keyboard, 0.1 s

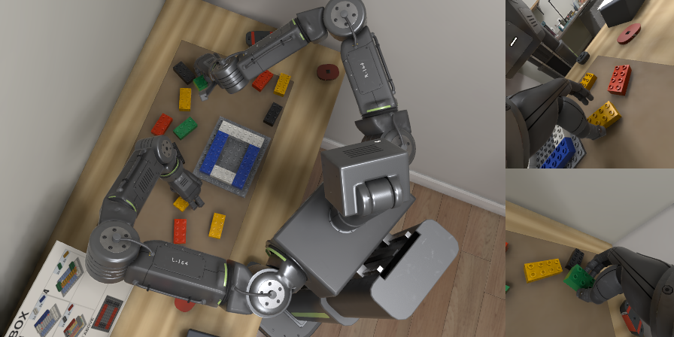R -8 1262 619, 1 100 1, -56 0 83, 27, tips 13 18 105, 21 58 105, 5 58 105, -8 36 47, -18 35 43. L -51 1294 288, 0 100 0, -79 0 61, 50, tips 13 -8 105, 20 -71 105, 5 -71 105, -8 -34 56, -18 -33 50. Base. Camera 1346, 9 96 27, 100 -10 0

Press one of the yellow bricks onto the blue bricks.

R> d4 s10 q4 x15 L> x1
